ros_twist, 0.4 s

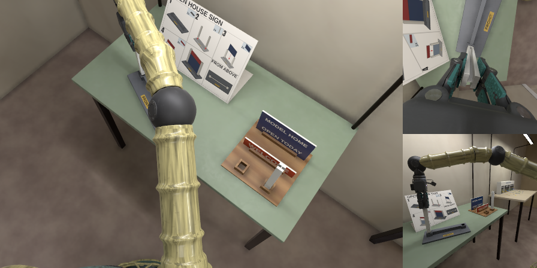R 987 33 226, 0 1 -100, -50 87 0, 23. Camera 162 -236 1237, 41 0 -91, 5 -100 2

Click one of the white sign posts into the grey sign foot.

twist: {linear: {x: 0.001, y: 0.000, z: -0.025}, angular: {x: 0.00, y: 0.00, z: 0.00}}
gripper: {position: 0.000}
